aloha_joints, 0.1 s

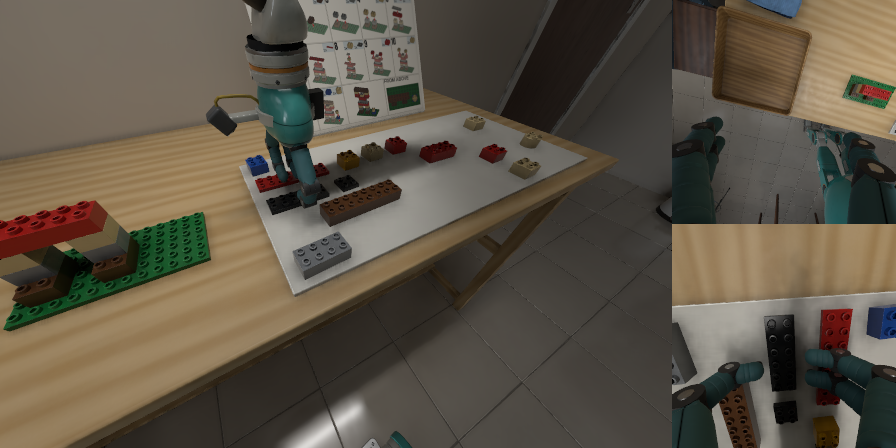R joints 93 60 -98 113 78 -63 88, 424 -180 789, 4 -1 -100, 98 -20 4, 39, tips 0 -28 129, 12 28 131, -12 28 131. L joints 107 94 -68 96 -71 106 -60, 441 400 1124, 0 0 -100, 0 -100 0, 126, tips 0 75 145, 12 -74 147, -12 -74 147. Torso joints 454. Base. Head -39 46. Camera 169 -51 998, 54 -44 -72, -63 -78 0
[1.864, 1.634, -1.188, 1.668, -1.246, 1.848, -1.051, 1.00, 0.000, 0.075, 0.145, 0.012, -0.074, 0.147, -0.012, -0.074, 0.147, 1.626, 1.054, -1.702, 1.974, 1.353, -1.104, 1.532, 0.31, 0.000, -0.028, 0.129, 0.012, 0.028, 0.131, -0.012, 0.028, 0.131, 0.454, 0.000, 0.000, 0.000, -0.679, 0.798]

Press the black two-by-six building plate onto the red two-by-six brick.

[1.861, 1.633, -1.190, 1.667, -1.247, 1.846, -1.053, 1.00, 0.000, 0.075, 0.145, 0.012, -0.074, 0.147, -0.012, -0.074, 0.147, 1.598, 1.041, -1.724, 1.974, 1.277, -1.073, 1.568, 0.29, 0.000, -0.026, 0.128, 0.012, 0.026, 0.130, -0.012, 0.026, 0.130, 0.454, 0.000, 0.000, 0.000, -0.677, 0.798]
